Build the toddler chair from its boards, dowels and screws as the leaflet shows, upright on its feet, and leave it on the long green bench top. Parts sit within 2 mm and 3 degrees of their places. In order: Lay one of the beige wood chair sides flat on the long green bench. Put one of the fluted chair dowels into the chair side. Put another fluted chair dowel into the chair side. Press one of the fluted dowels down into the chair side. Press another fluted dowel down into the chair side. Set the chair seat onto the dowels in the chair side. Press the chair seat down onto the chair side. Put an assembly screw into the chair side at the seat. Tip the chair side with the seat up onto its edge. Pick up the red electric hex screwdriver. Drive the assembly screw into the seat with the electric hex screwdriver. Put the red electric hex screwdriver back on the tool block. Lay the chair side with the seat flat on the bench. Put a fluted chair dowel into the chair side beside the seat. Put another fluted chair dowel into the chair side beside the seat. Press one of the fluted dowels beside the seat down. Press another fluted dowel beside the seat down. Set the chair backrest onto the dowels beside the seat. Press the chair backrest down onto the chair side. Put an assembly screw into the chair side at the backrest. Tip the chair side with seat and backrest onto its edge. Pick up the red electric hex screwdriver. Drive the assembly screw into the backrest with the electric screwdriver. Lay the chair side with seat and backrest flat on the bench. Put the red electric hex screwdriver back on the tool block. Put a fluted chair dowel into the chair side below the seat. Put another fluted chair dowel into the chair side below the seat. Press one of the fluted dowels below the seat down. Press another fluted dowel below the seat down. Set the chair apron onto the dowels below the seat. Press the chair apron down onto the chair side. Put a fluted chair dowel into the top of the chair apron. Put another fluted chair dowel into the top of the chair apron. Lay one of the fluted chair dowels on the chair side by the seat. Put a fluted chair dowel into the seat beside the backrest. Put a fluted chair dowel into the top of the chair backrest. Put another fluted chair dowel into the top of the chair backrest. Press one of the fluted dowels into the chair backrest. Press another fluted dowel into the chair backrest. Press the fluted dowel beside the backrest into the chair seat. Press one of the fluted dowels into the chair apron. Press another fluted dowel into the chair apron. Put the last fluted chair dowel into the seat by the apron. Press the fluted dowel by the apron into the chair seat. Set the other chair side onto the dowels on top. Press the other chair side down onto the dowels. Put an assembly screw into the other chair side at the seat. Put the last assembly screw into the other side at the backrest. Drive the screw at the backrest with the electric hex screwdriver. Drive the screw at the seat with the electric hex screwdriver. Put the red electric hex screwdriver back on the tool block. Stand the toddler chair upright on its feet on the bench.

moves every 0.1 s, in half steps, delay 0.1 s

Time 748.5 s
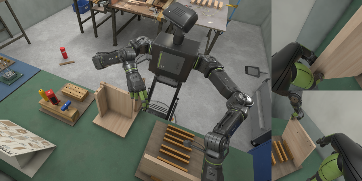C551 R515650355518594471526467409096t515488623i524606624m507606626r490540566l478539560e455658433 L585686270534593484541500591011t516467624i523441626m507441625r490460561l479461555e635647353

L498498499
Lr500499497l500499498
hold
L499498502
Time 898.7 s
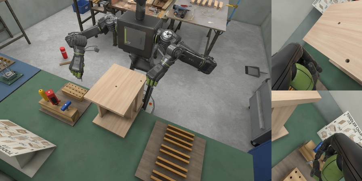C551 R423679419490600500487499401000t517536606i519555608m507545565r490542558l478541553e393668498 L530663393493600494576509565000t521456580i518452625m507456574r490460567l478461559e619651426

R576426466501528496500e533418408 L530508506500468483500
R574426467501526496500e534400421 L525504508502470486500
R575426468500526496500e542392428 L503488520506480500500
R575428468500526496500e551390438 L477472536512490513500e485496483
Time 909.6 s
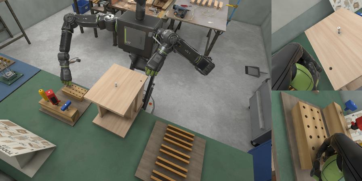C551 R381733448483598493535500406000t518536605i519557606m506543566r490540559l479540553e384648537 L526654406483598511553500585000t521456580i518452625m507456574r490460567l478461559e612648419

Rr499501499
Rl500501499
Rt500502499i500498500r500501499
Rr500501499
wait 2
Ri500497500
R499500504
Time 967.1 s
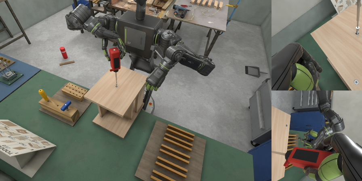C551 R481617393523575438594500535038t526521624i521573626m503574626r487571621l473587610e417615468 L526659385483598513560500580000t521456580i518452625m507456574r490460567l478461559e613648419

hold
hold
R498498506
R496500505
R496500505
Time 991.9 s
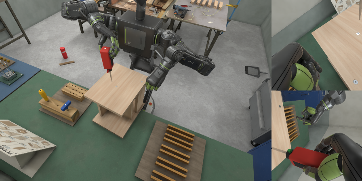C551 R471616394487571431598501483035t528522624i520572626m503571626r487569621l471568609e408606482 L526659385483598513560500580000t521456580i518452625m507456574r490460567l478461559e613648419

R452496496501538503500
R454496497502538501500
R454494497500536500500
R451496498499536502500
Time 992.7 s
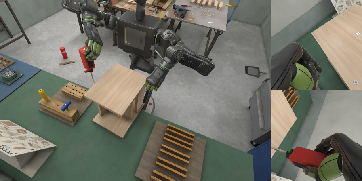C551 R448616391452572450574504433035t528522624i520572626m503571626r487569621l471568609e410597489 L526659385483598513560500580000t521456580i518452625m507456574r490460567l478461559e613648419

R449506497502536501500
R448512496501536503500
R447516498499536502500e513490494
R444524499499536502500e511494494
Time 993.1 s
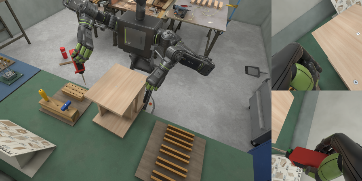C551 R437619390439572466553505415035t528522624i520572626m503571626r487569621l471568609e413594489 L526659385483598513560500580000t521456580i518452625m507456574r490460567l478461559e613648419

R444530499501536503500e509500488
R444542501502536501500e506506485
R441548502500536500500
R438556503500538500500
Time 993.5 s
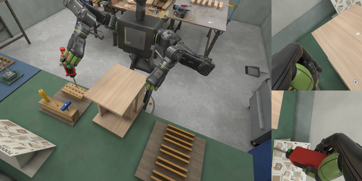C551 R425627390432572485528506404035t528522624i520572626m503571626r487569621l471568609e414594487 L526659385483598513560500580000t521456580i518452625m507456574r490460567l478461559e613648419

R438558505501538503500
R438560505501536503500
R438560503502536501500
R438560503502536501500e506524470
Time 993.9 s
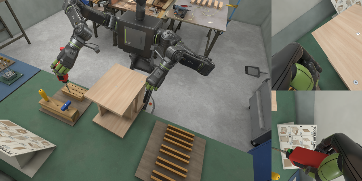C551 R411641391430571505500507400034t528522624i520572626m503571626r487569621l471568609e414598483 L526659385483598513560500580000t521456580i518452625m507456574r490460567l478461559e613648419

R436560504499536502500t491536487i501478493e508524469
R436560504499536502500
R436560504501536503500
R436560504502536501500t492536487i500480494l501499500
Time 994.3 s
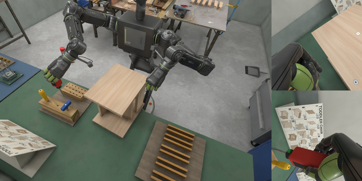C551 R397654392434571525472508404035t527521624i521572625m503571626r487570622l471568609e415604477 L526659385483598513560500580000t521456580i518452625m507456574r490460567l478461559e613648420

R436560503500536500500e503562460
R434560504499536502500e506566459
R439562506501534503500
R459556505501524503500
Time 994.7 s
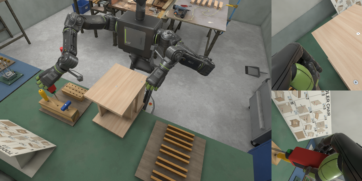C551 R383668393443570543447508416035t527521624i522572625m503571626r487570622l471568609e415616469 L526659385483598513560500580000t521456580i518452625m507456574r490460567l478461559e613648420

R481548503499512502500
R495526502
hold
R500496504
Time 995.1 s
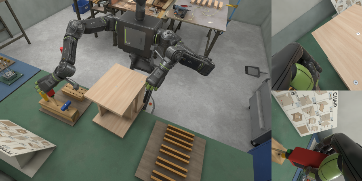C551 R379677393446569548440508421035t527521624i522572625m503571626r487570622l471568609e417624464 L526659385483598513560500580000t521456580i518452625m507456574r490460567l478461559e613648420

Rt493537487i499480494l500498500
hold
hold
R500496504
R502494505
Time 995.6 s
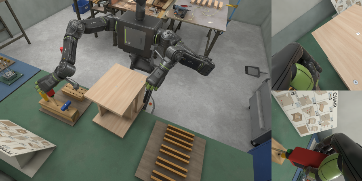C551 R379677393446569548440508420035t527521624i521572625m503571626r487570622l471568609e417624464 L526659385483598513560500580000t521456580i518452625m507456574r490460567l478461559e613648420

hold
hold
Rt494537487r500496499l500499500
hold
R499500502
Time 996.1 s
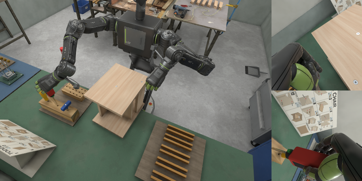C551 R379677393446569548440508420035t527521624i521572625m503571626r487570622l471568609e417624465 L526659385483598513560500580000t521456580i518452625m507456574r490460567l478461559e613648420

R500508500
R502514501
R502514501
R501508503
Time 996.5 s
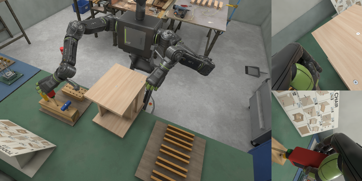C551 R379680393446569548440508420035t527521624i521572625m503571626r486570622l471568609e417625464 L526659385483598513560500580000t521456580i518452625m507456574r490460567l478461559e613648420

hold
hold
hold
R500504504
R500512504
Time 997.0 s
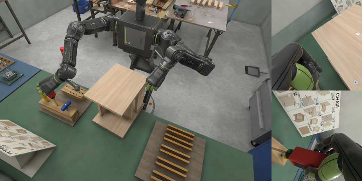C551 R380681393446569548440508420035t527521624i521572625m503571626r486570622l471568609e417626464 L526659385483598513560500580000t521456580i518452625m507456574r490460567l478461559e613648420

R501516503
R499514502
hold
R500500504
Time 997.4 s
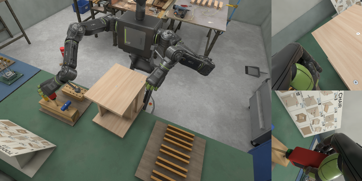C551 R380685393446569548440508420035t527521624i521572625m503571626r486570622l471568609e417628463 L526659385483598513560500580000t521456580i518452625m507456574r490460567l478461559e613648420

hold
hold
R500508504
R501524503
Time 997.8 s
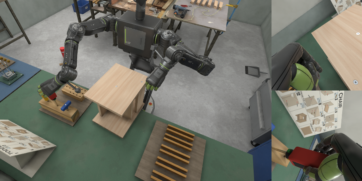C551 R380685393446569548440508420035t527521624i521572625m503571626r486570622l471568609e417628463 L526659385483598513560500580000t521456580i518452625m507456574r490460567l478461559e613648420

R499540502t495537487
R499546502
R500542504501500498500
R500528504
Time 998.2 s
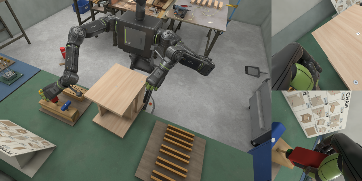C551 R379694393446569548440508421035t528522624i521572625m503571626r486569622l471568609e417633462 L526659385483598513560500580000t521456580i518452625m507456574r490460567l478461559e613648420

R500510504
R502500505
hold
R501496503
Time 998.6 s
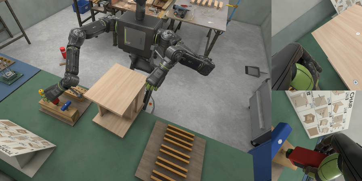C551 R380697393446569548440508421035t528522624i521572625m503571626r486569622l471568609e417636462 L526659385483598513560500580000t521456580i518452625m507456574r490460567l478461559e613648420

hold
hold
R504500506495486502500t496528492i500484496m501492498r500497499l500501500
R509502506488472504500t498510498i500494499m500497499r500499500l500501500e454490540
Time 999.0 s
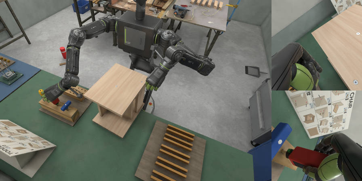C551 R380697393446569547441508420035t528522624i521572625m503571626r486569621l471568609e417636462 L526659385483598513560500580000t521456580i518452625m507456574r490460567l478461559e613648420

R510500508488464504500t500499500i500501500m500501500r500501500e449494542
R508502507493464501500t500498500i500503500m500503500r500503500l500503500e457492543
R507502509496464500500t501496500i500505500m500505500r500505500l500505500e463490539
R505500509498464499500t495485499i500517499m500515499r501516500l500520500e464490542
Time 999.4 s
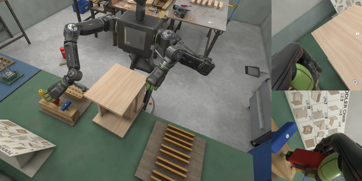C551 R381698393434570526464501407040t528519624i521575626m503573626r486572622l471571609e407633471 L526659385483598513560500580000t521456580i518452625m507456574r490460567l478461559e613648420

R503498510500462500500t491481499i500521499m501518499r501518500l501520499
R501498509500462500500t490486500i500513500r501515500e462510547
R500500511501464498500t493495500i500503500l501506498
R497498512501464498500
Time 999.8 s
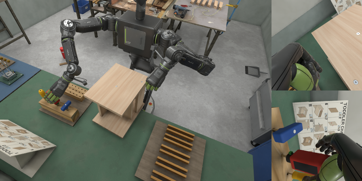C551 R382698393429570506491500400077t518501624i521594625m504591625r487591622l472590609e399632480 L526659385483598513560500580000t521456580i518452625m507456574r490460567l478461559e613648420

R498496510500462500500t498501500l500503499
R498498510500462500500
R499498508500464500500
R499498508498464499500
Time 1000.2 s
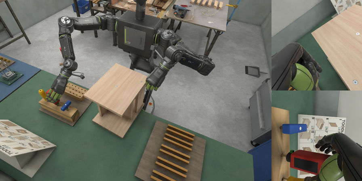C551 R381698394430571487519500402076t516502624i521592625m504592625r487592622l472594608e393632490 L526659385483598513560500580000t521456580i518452625m507456574r490460567l478461559e613648420

R496500509500464500500
R496500509500464500500e487502532
R497498507501462498500e492490525
R498498510501462498500e501472509
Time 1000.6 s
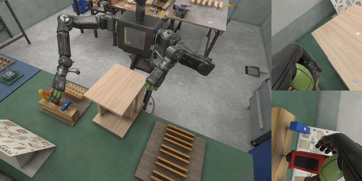C551 R381698395437570468545500411076t516502624i521592625m504592625r487592622l472594608e389632498 L526659385483598513560500580000t521456580i518452625m507456574r490460567l478461559e613648419

R496496509500464500500e511452494
R499500508500466500500
R498496506500478500500
hold
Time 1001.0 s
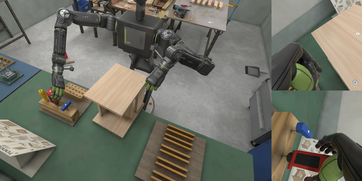C551 R381698395447570453567500425076t516502624i521592625m504592625r487592622l472594608e391624499 L526659385483598513560500580000t521456580i518452625m507456574r490460567l478461559e613648419

hold
hold
R501498503
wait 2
R502498501
hold
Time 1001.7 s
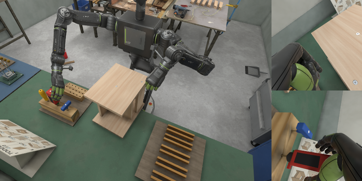C551 R381698395448571452568500426076t516502624i521592625m504592625r487592622l472594608e392621498 L526659385483598513560500580000t521456580i518452625m507456574r490460567l478461559e613648419

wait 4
R501496503
hold
hold
hold
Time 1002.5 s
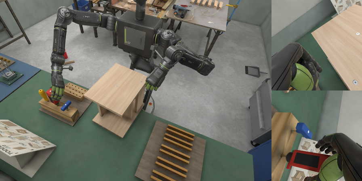C551 R381698395448571452567500426076t516502624i521592625m504592625r487592622l472594608e392621497 L526659385483598513560500580000t521456580i518452625m507456574r490460567l478461559e613648419

R500498500
R500498500498502499500e493522508
Re481540520
R502500505500500500500e479548526
Re482548523
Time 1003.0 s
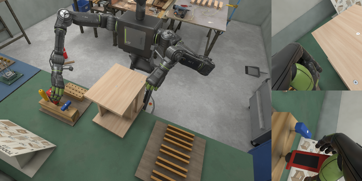C551 R381698395448571453567500426076t515502624i521592625m504592625r487592622l472594608e390625499 L526659385483598513560500580000t521456580i518452625m507456574r490460567l478461559e613648419

Re486546518
Re489544517
R502498501e491548512
Re493546512
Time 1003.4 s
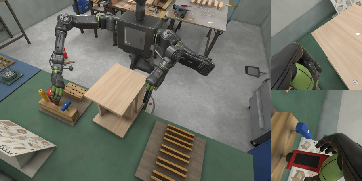C551 R381698395448571453567500426076t516502624i521592625m504592625r487592622l472594608e387635504 L526659385483598513560500580000t521456580i518452625m507456574r490460567l478461559e613648419

Re494544509
Re496542509 Le500502500
Re499540508
Re500540504
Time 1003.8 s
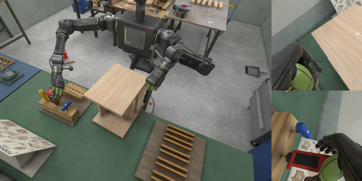C551 R381698395448571453568500426076t516502624i521592625m504592625r487592622l472594608e386644507 L526659385483598513560500580000t521456580i518452625m507456574r490460567l478461559e613648419

Re502544505
Re504544506
R499500502498502499500e506544502
Re506542500
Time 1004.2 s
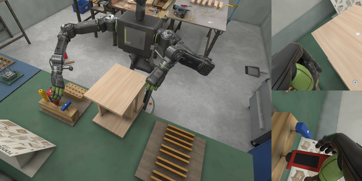C551 R381698395448571452568500426076t516502624i521592625m504592625r487592622l472594608e386653509 L526659385483598513560500580000t521456580i518452625m507456574r490460567l478461559e612648419

Re508542501
Re510544496
Rt499506500i500494500m500495500r500496500l500495502e512542496
R499500502500496500500
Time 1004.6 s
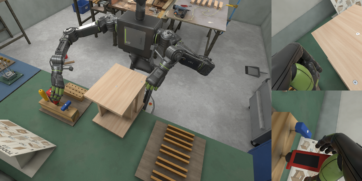C551 R381698395448571452567500426075t515502624i521592625m504592625r487592622l472594608e388662509 L526659385483598513560500580000t521456580i518452625m507456574r490460567l478461559e613648419

R499498504500492500500t500506500i500494500m500495500r500496500l500495501e505516498
R499498504499492502500t500505500i500494500m500495500r500495500l500496500
R500500504500490500500t500505500i500494500m500495500l500496500
R499498504500490500500t500505500i500495500m500495500r500495500l500495500
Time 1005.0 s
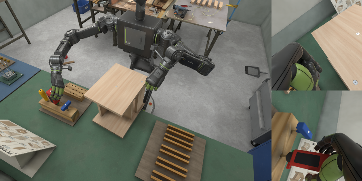C551 R381698395450571450571500429061t515509624i521584625m504586625r487587622l472587609e389666509 L526659385483598513560500580000t521456580i518452625m507456574r490460567l478461559e613648419

R497498503500490500500t500504500i500495500m500495500r500495500l500495500
R499500502500490500500t500504500i500495500m500495500r500495500l500496500
R501500503t500504500i500495500m500495500r500495500l500496500
R504498501500510500500t500504500i500495500m500495500r500495500l500496500
